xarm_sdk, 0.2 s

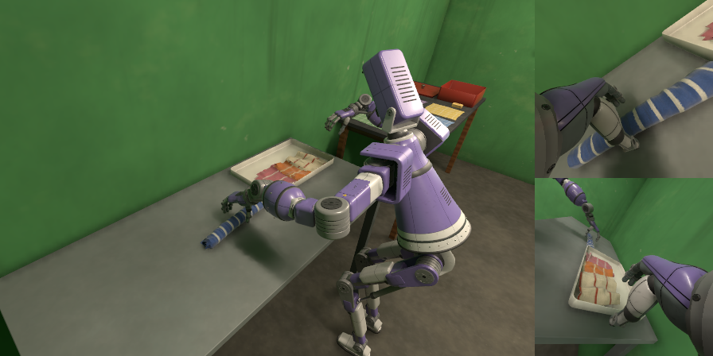R 496 -292 987, 17 41 -90, 34 83 44, 73, tips 15 3 125, 21 90 126, 4 91 125, -12 91 122. L 477 461 888, 10 1 -99, -99 -6 -10, 78, tips 15 0 124, 21 -94 125, 4 -93 125, -12 -94 122. Base. Camera -194 1142 1702, 51 -65 -56, -77 -64 5
right.set_servo_cartesian([496.4, -292.0, 987.3, 154.0, 0.1, 157.8])
right.set_gripper_position(646)
right.move_thumb(14.8, 2.8, 124.7)
right.move_index(21.1, 90.5, 125.8)
right.move_middle(3.8, 91.1, 125.2)
right.move_ring(-12.3, 91.1, 122.0)
left.set_servo_cartesian([477.4, 461.0, 888.1, -174.1, 0.2, -86.3])
left.set_gripper_position(692)
left.move_thumb(15.3, -0.3, 124.1)
left.move_index(21.2, -93.6, 125.4)
left.move_middle(3.9, -93.4, 125.0)
left.move_ring(-12.3, -94.1, 121.9)
base.move(0.0, 0.0, 0.0)

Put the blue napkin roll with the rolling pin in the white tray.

right.set_servo_cartesian([496.3, -292.0, 987.4, 154.0, 0.1, 157.8])
right.set_gripper_position(647)
right.move_thumb(14.8, 2.6, 124.7)
right.move_index(21.0, 90.2, 125.8)
right.move_middle(3.9, 90.4, 125.2)
right.move_ring(-12.3, 91.3, 122.0)
left.set_servo_cartesian([477.4, 461.0, 882.1, -174.0, 0.2, -86.3])
left.set_gripper_position(678)
left.move_thumb(15.3, -1.1, 124.1)
left.move_index(21.2, -92.7, 125.4)
left.move_middle(3.9, -92.6, 125.0)
left.move_ring(-12.3, -92.5, 121.9)
base.move(-0.2, 0.0, 0.0)
